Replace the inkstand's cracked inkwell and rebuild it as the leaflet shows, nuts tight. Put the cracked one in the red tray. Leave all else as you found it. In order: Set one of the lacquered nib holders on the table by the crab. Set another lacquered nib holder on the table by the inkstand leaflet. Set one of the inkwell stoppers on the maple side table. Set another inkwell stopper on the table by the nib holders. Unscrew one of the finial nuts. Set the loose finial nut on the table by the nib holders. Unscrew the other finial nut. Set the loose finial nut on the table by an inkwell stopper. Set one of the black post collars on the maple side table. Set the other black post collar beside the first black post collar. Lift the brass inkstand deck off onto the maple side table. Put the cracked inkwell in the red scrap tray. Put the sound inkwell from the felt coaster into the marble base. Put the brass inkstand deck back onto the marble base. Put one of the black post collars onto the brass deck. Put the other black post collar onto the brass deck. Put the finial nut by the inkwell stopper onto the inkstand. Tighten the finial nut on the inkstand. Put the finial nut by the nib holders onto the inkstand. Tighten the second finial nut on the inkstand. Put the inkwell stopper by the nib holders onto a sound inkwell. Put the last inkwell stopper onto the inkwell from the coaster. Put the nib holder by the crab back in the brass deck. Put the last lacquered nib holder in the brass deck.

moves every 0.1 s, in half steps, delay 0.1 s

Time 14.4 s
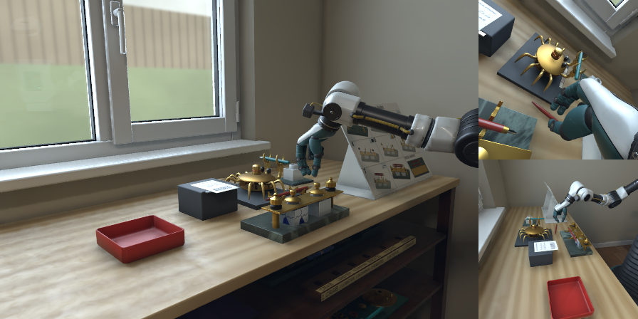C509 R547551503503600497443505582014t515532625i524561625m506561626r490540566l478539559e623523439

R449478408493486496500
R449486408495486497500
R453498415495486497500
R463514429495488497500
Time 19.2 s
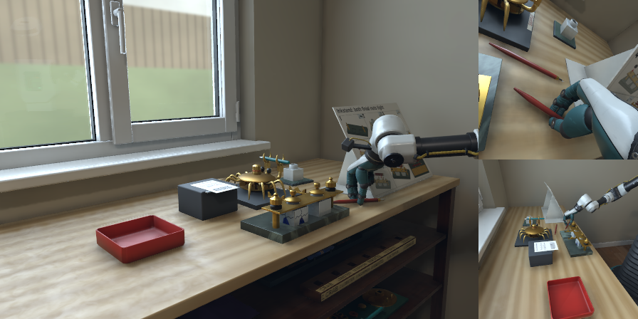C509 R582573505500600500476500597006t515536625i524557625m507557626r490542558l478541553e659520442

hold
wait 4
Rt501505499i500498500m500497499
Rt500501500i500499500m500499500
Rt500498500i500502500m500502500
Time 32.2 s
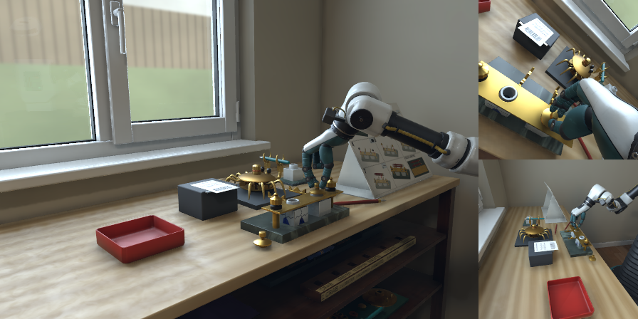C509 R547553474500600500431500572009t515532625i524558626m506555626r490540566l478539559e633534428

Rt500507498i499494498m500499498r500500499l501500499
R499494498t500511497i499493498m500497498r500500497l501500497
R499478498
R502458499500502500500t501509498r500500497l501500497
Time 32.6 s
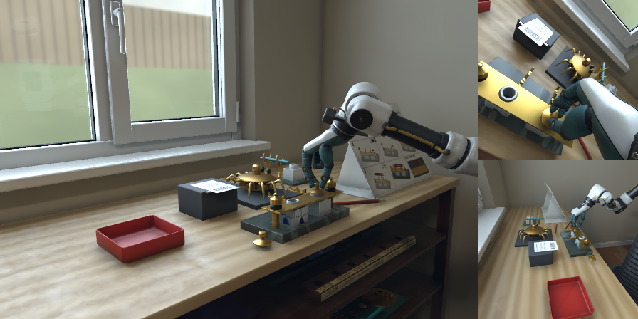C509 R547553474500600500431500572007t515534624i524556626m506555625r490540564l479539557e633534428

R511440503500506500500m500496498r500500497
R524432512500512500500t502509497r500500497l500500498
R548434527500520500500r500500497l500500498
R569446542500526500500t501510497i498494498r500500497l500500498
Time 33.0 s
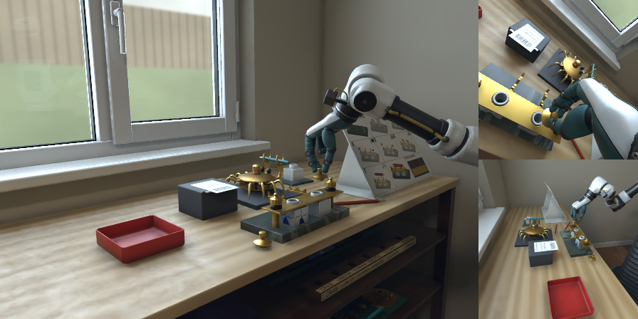C509 R550542476500600500435500576006t515534624i524556626m506555625r490540561l479540555e634530433

R576474544500526500500l500501498
R573494543500522500500t501511497i498493498m500496498r500501498l500501498
R565520537500522500500
R558548532500524500500i498492497l500501499
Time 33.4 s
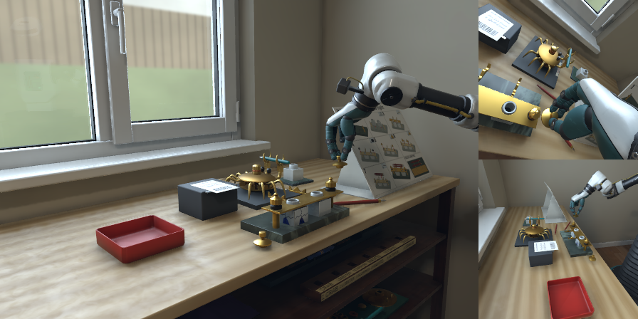C509 R565538485500600500449500586006t515534624i524557626m506555625r491540558l479541552e652514448

R548576527500528500500t501512497r499501499l500501499
R534592520500528500500
R520596513500528500500r500501499
R510590506499524498500
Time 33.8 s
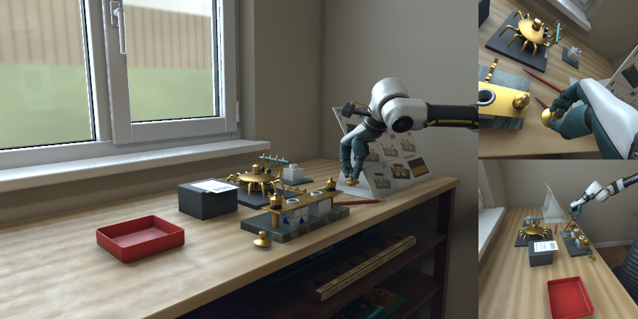C509 R573554491500600500465500594006t515534625i524556626m506554625r490541557l478542551e661510449

R504572499499518498500
R501550496t502512496i499492497r499502499
R499530496502504499500
hold
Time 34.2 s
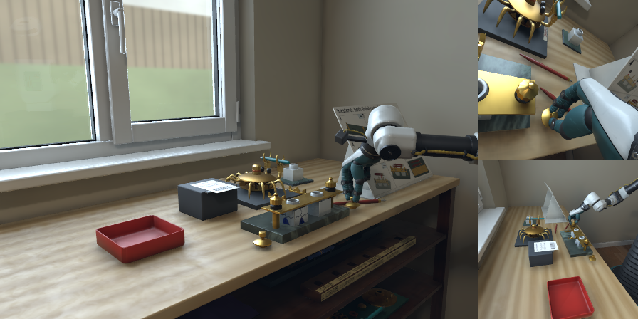C509 R574567491500600499475501597006t515535625i524556626m506554625r490543556l478542551e656526437

hold
hold
hold
R501498498
Rt501507498i499496499m500498499
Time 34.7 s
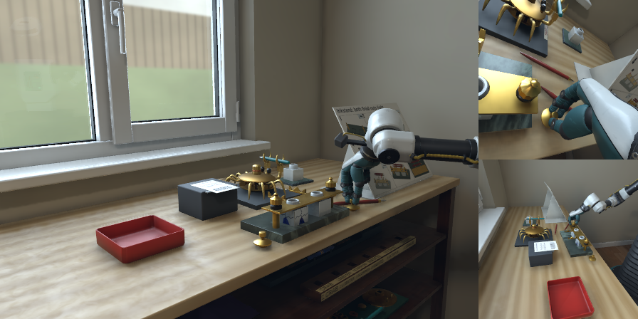C509 R574568491500600500476500597006t515535624i525556626m506554625r490543556l478542551e655527435

Rt500501500i500499500m500499500
Rt500498500i500502500m500502500
Rt500496500i500504500m500504500
Rt500492500i500510500m500511500r500499502l500499501
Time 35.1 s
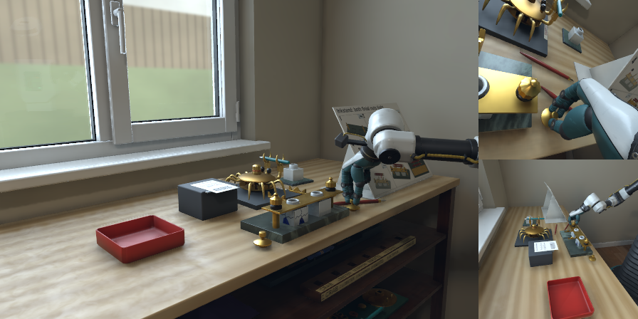C509 R574568491500600500476500597008t515533625i525557626m506555625r490543556l478542551e655527435

Ri499509499m500511500r500498504l500499504
Rt500497500i499505499m500507500r501497505l500499503
Rm500502500r500499506l501499505
R499484498t500498499i500503500m500503500
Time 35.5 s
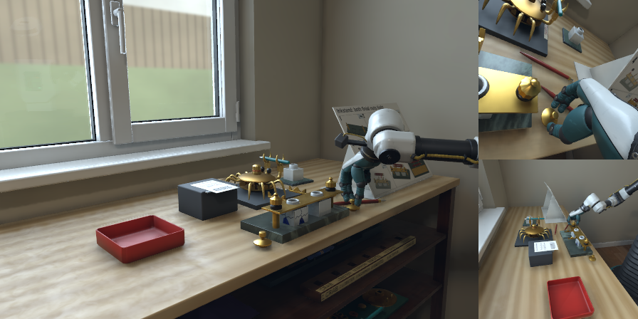C509 R574569491500600500476500597026t515526625i524567625m506567625r490541560l478540554e655527435

R499462498r500500504l500500503
R498444501501502502500t500498500l500500502
R497446503500510500500r500500502
R495458505500520500500
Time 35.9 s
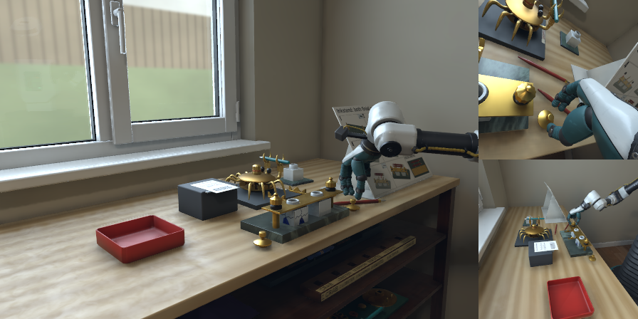C509 R574563491500600500476500597030t515524624i524569625m506569625r490540565l478540558e656524438

R491468506500530500500l501499501
R488474509500538500500
R486476510500542500500
R488478509499542498500
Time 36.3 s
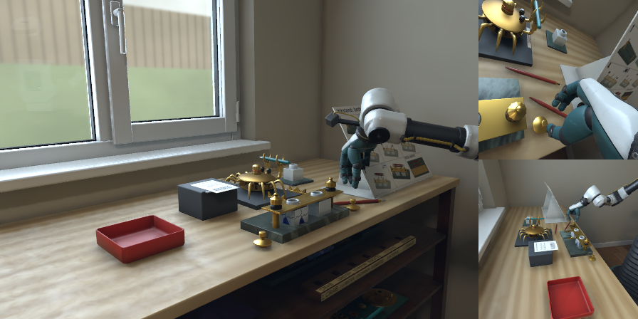C509 R573556493500600500495500600031t515524624i524569625m506570625r490540566l479539559e648526438

R490478509501542498500
R489478507502542499500
R488480503500542500500
R476476488500536500500
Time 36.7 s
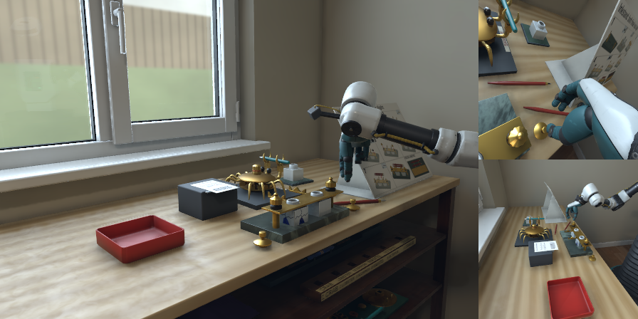C509 R570553495500600500524500597031t515524624i524569625m506570625r490540566l479539560e632529434

R452464459500524500500
R439460441502514499500
R446470444502508499500
R465486460499506498500
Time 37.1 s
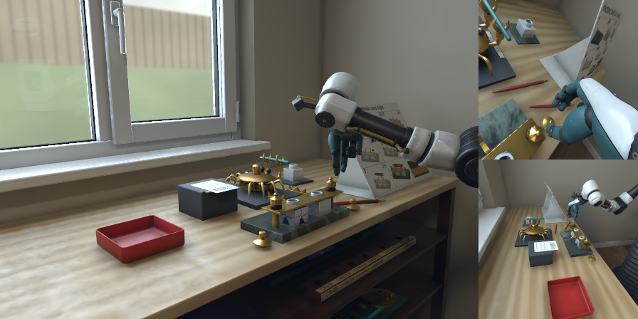C509 R562547489499600500541500591031t515524624i524569625m506570625r490540566l479539560e615530427

R485496481
R497496495
hold
hold
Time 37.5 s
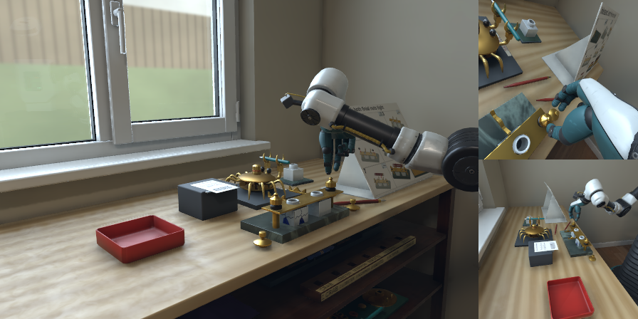C509 R557546484500600500544500590031t515524624i524569625m506570625r490540566l479539560e609530423

R503518495
R504538493
R505548495
R501538498
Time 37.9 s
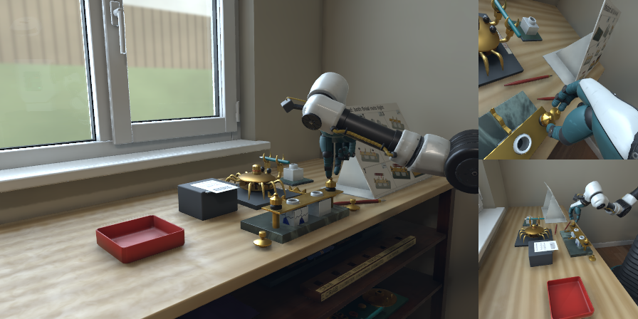C509 R558549484501600499544500590031t515524624i524569625m506570625r490540566l479539560e610531422

R501522498
hold
hold
Rt500505500i500496500m500495500
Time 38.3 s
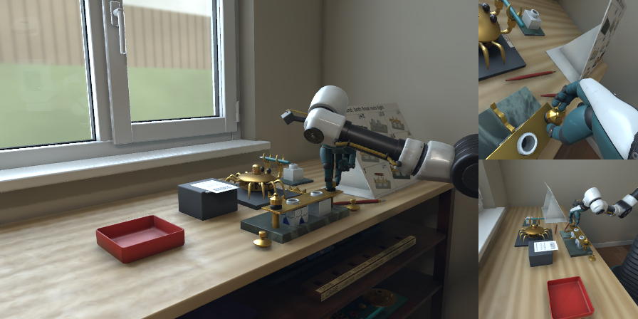C509 R558555484500600499544500590031t515524624i524569625m506570625r490540566l479539560e611533421

hold
Rt500505500i500495500m500495500
Rt500501500i499500500m499500500
Rt500506498i499499499m500499499r500500499l500500499
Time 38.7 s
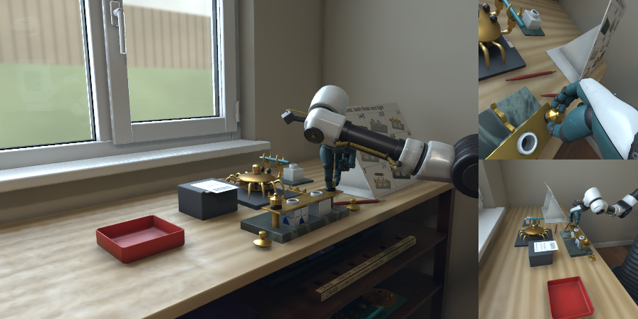C509 R558555484500600499544500590022t515527625i524565625m506564625r490540566l479539560e611533421

Rt501513496i499496499m500496498r500500497l500500498
R501496498502492499500t501512497l501500497
R502496499501454502500t501513497i500495499m500496499r500500497
R502496501501412502500t501514496i499494498m500496499r500500497l501501497
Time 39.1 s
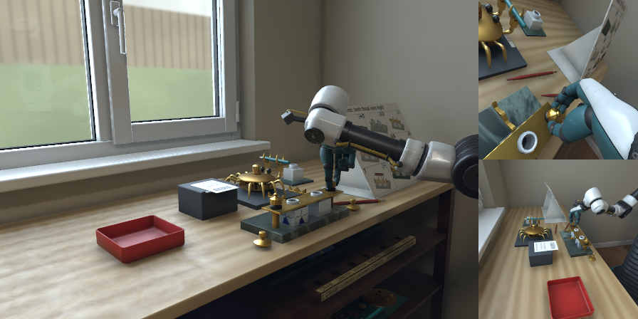C509 R558555484500600500534500594019t515530624i523564625m506563624r490540563l479539557e614534421

R502496501501386502500t501516495i499493498m500495498r500500497
R502496499502380499500t501519494i499493498m500494498r500500497l500500498
R502496499502378499500i499492498r500501497l500500498
R501496498500380500500l500500498
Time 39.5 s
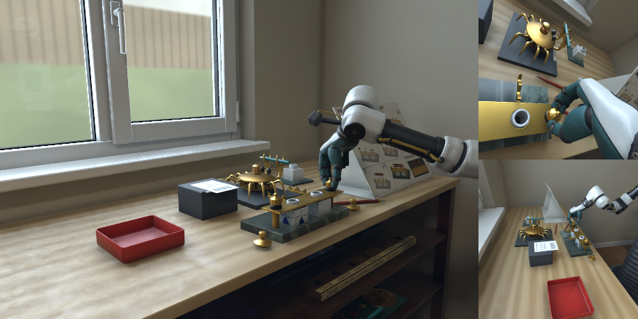C509 R558555484501600500467500595018t516530624i524564625m506562624r490540560l479539554e633534428

R501496498498382501500r500501498l500501498
R501496498499388502500r500501498
R501496496499398502500
R501496496499408502500
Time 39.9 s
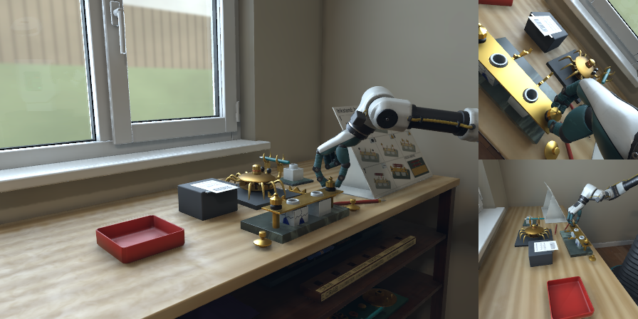C509 R558555484501600500410500543018t516531624i524565625m506563624r490542557l479540552e654517446

R499496496498416501500i498490497m499492497r499501499l500501499
R501496498498418501500
R501496498500418500500
R501496498500416500500
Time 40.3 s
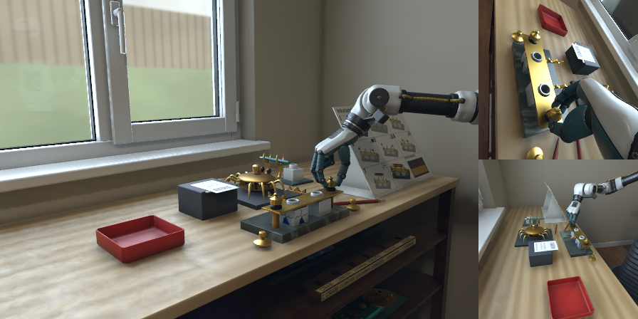C509 R558555484500600500401500487018t515531624i523565625m505563625r490542556l478541551e654507453

R501496498500408500500t501512496i499492498m500494498
R501498498500400500500t500504499i500497499m500498499
R501496496500406500500t500499500i500501500m500501500
R503496495499472498500t500497500i500503500m500503500
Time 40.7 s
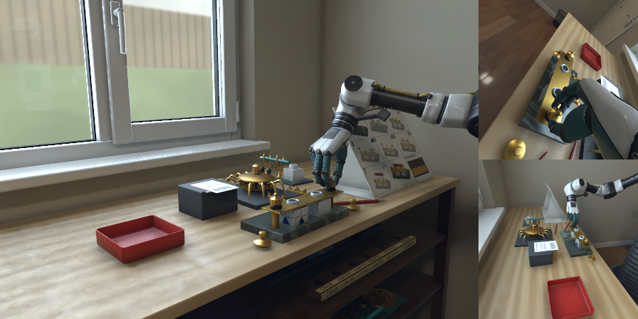C509 R558555484500600500427500431019t515530624i523566625m505564624r490542556l478541551e636510452

R503496497499546498500t500496500i500504500m500504500
R508496498502590499500i500503500
R505494497501598502500t500498500m500502500r500499502l500499502
R500496494501594502500t500498500m500501500r500500503l500499503
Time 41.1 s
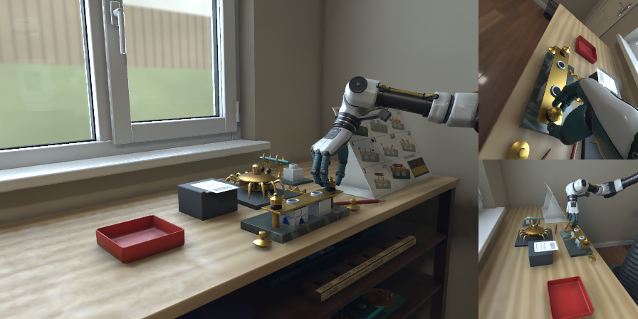C509 R558555484501600500411501454027t515526624i523569625m505568625r490542556l478541551e640510452

R497496495501586502500
R497496495501582502500m501500500r500500502
R497496497501582502500r500498503l501500502
R499496496501586502500m501501500r500499504
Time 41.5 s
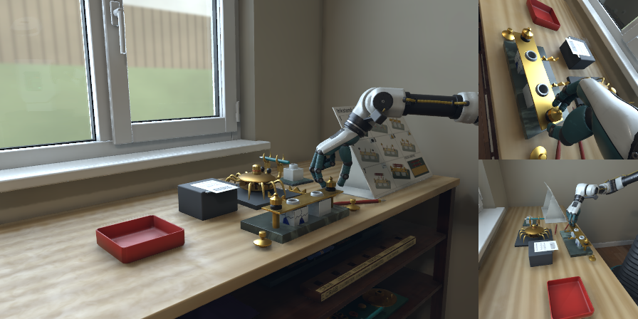C509 R558555484501600500401501511029t515525624i523570625m506569625r490542560l478540554e655507452

R499496496501594502500t500499500r500499505l500500502
R499496496500602500500r500499503l500500502
R499496498500610500500r500500502
R498496499502612499500t500504500i500495500m500496500r500500502l501499503
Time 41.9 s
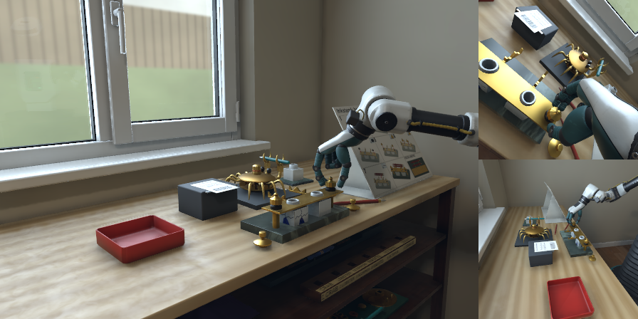C509 R558555484500600499428500569030t515524624i523570625m507570625r490540565l478540557e653519443

R499498496501616498500
R498498494499616498500i500495500m500496501
R499498496499614498500t500498500i500496500m500496500
R499498496t501503500i500498500m500499500r500500499
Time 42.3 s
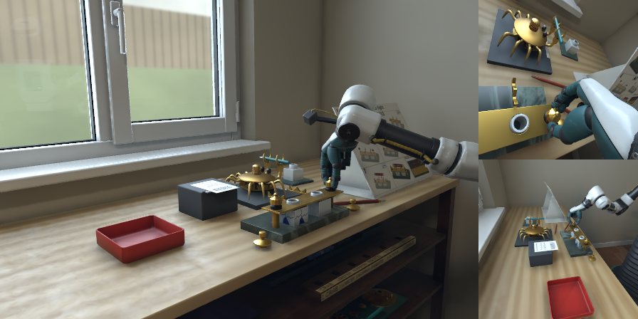C509 R558555484499600500498500600023t515527624i523565626m507565625r490540566l479539559e630535426

R499498496501486498500t501512497i499495498m499497498r500500497l500500498
R503498497501416498500t502520495i499492497m499494497
R506496498499388498500t502519494i499491497m500492497r500500497l501500497
R504494499499384498500t501520494i499490497m500492497r500500497
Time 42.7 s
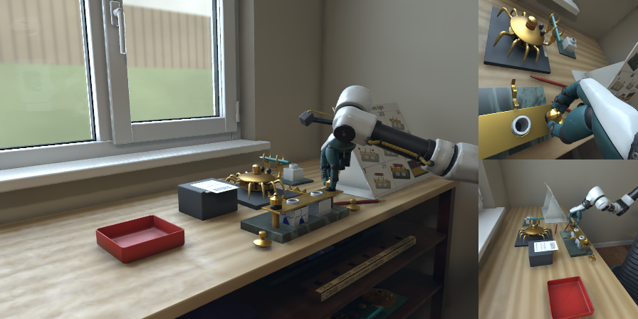C509 R558555484500600500484500599019t516529624i524564625m506563624r490540564l479539557e627535425

R502496499500384500500t500519494i498488497r500500497l501501498
R499496498500386500500t499519494m500494498r500500497l500500498
R501496496498392501500i498488496r500500497l500500498
R501496496498400501500l500500498
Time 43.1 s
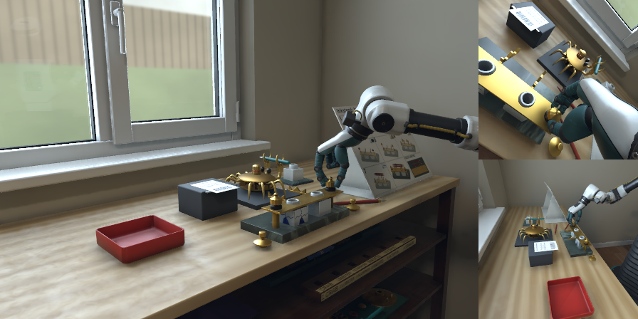C509 R558555484501600501419500559018t516530624i524564626m506562624r490540560l479540554e651522442

R501496496499408502500t500518494m500493497r500501497l500501498
R501496498499414502500
R501496498500418500500
R502496499500416500500t502517494m500491496r500501499l500501499
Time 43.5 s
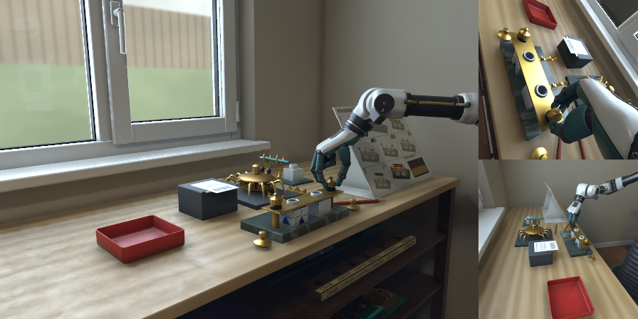C509 R558555484500600500400500502018t514531624i524564625m506564624r490541557l478541552e656507452

R502496499500410500500
R502496499498404501500t502513496i498491497m500493497
R501496498500398500500t500504499i499497499m500497499
R503496495500408500500t500499500i500501500m500501500r500499500l500499501
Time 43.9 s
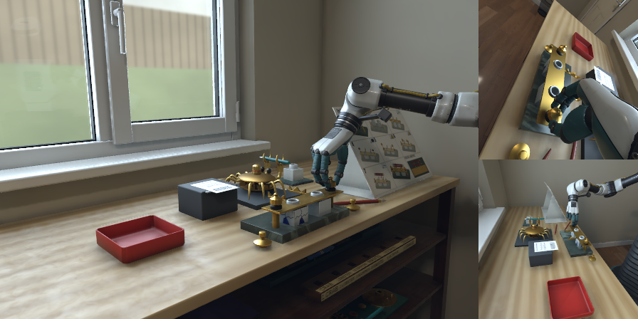C509 R558555484500600500417500444018t514531624i524564625m506564624r490541557l478542551e642509452

R503496495499474498500t499496500i500502500m500503500
R503496497499548498500t500496500i500504500m500504500
R506496498500590500500t500497500i500503500
R503494495501598502500
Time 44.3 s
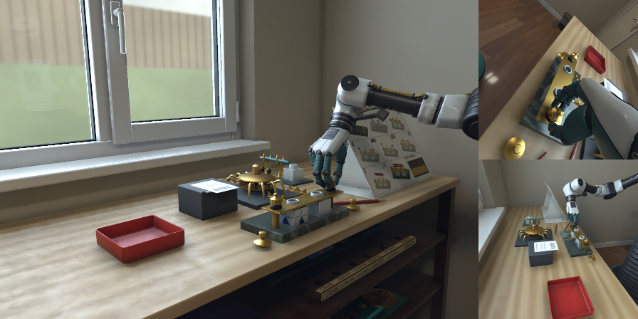C509 R558555485501600501420501440026t514527624i524568625m506568624r490540557l478541552e634511451

R498494494499594502500
R497494495499588502500
R497494495499582502500
R497496497501580502500r500500502l501500501
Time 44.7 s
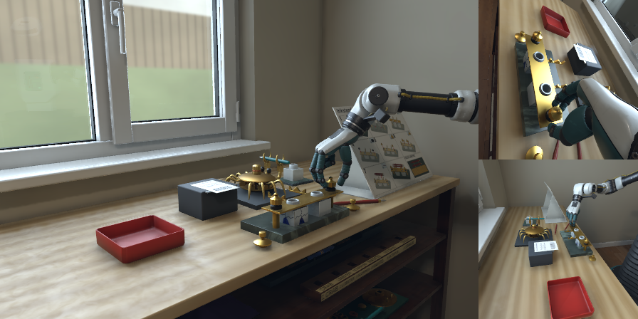C509 R558555484501600500400501498028t514526624i524569625m506569625r490540557l478541552e653506453

R499496496501586502500t501499500i500501500r500500503
R499498496501594502500m500501501r500499503l501498503
R499498496502602499500t501499501r500500506l500499505
R498498499502610499500
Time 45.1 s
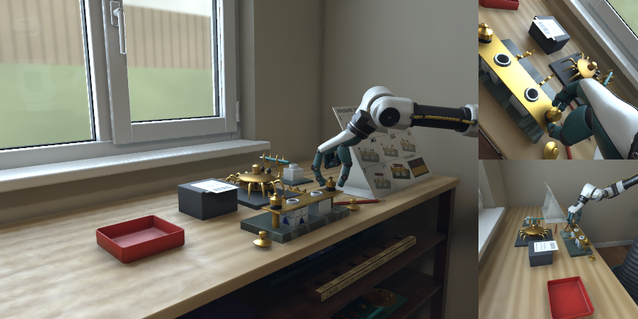C509 R558555484500600499416500555030t515525624i524570625m506569625r490540560l479539555e656514447

R497496497500614500500t500504500i500495500m500495500r500501505l500500504
R499498496499616498500t500505500
R499498496499616498500t500505500i500494500m500495500
R499498496499614498500t501500500i500499500m500499500
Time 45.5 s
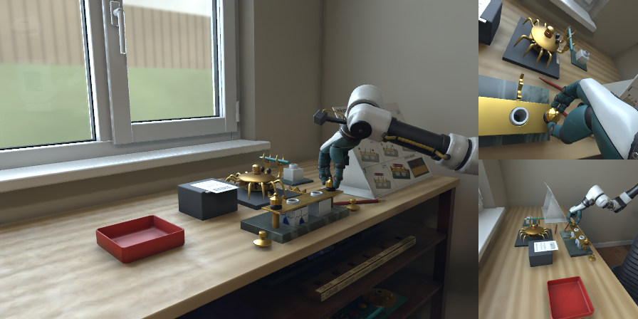C509 R558555484499600500479500598023t514527625i524565626m506565625r490540566l479539559e636533430

R498496494499592498500t501506498i499497499m500498499r500500499l500500499
R498496494499548496500t502515496i499494498m500495498r500500497l501500497
Rt503521493i498491497m500491496
R502496499499502498500i498491497r500500497l501501497
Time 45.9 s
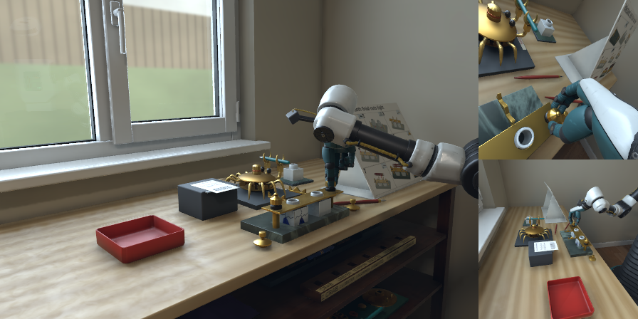C509 R558555484500600500529500596019t514529624i524564625m506563625r490540564l479539558e616534421

R502496499t502520494i498489497m499492497r500500497
Rl500500498
R501496498500492500500r499500497l500500498
R502496499500456500500m500493497l500500498
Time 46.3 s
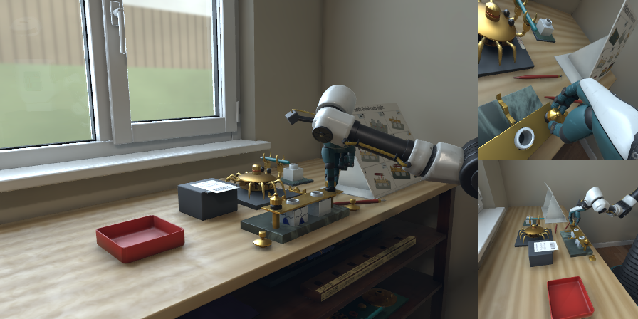C509 R558555484500600500529500596017t514530624i523563625m506561624r491540561l479540555e616534421

R502496499500416500500r500501497l500501498
R504496499500392500500
R502496499500386500500
R501498498501384502500r500501498l500501498
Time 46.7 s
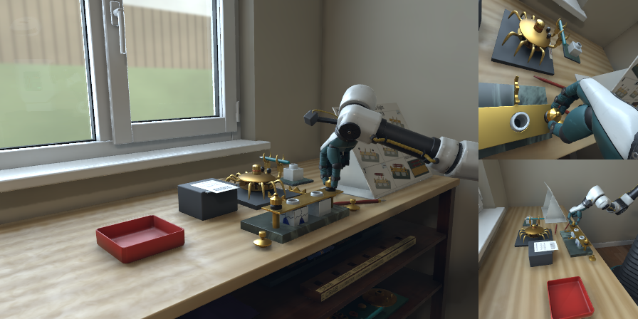C509 R558555484501600500474500597017t515530624i523563625m506561624r490541558l479541552e630534426

R501498498501386502500
R501496496500388500500
R501496496498394501500t500519494m500494498r499501499
R501498496498404501500
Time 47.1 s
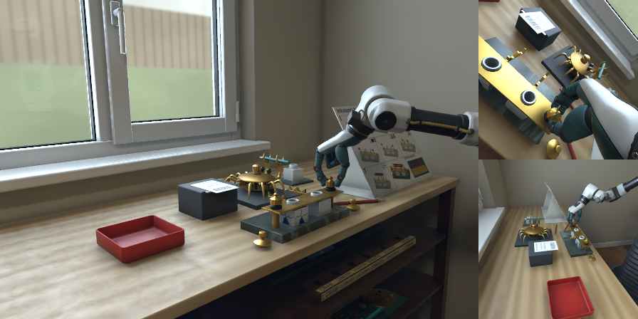C509 R558555484501600501415500552017t515531624i524564626m506562624r490542556l478542551e653519444

R501498498498412501500t501517494
R501498498498416501500t501516495i499489496
R501498498498418501500t501515495
R503498497498414501500i498490497
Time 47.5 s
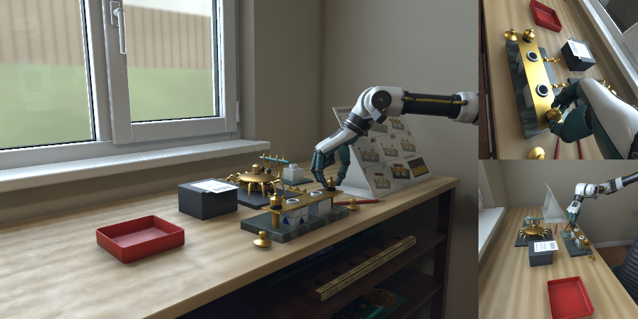C509 R558555484501600500400501494017t514531624i524564625m506563625r490543556l478542551e655507452

R503498497500410500500t502516495m500492497
R503498497500402500500t501508498i499495499m500496499
R503498497500398500500t500499500i501499500m500499500
R503498495t500497500i501501500m500502500
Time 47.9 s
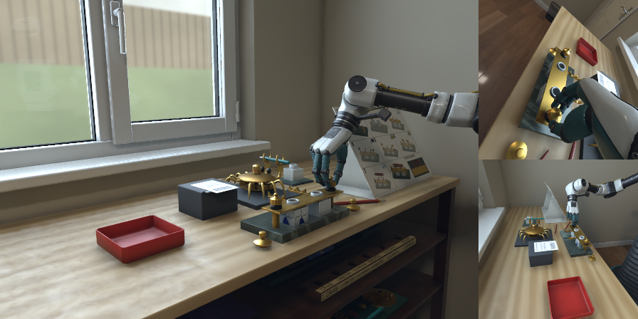C509 R558555484500600501422500437018t514531624i524565626m506563625r490543556l478542551e639510452

R503498495498512499500t500495500i500503499m500503499
R505496497499574498500t500495500i500505500m500505500r500499502l500499501
R505494497500598500500i499504500m500505500r501497503l500498505
R501492496501596502500t501498500m501503500r500498506l500499504
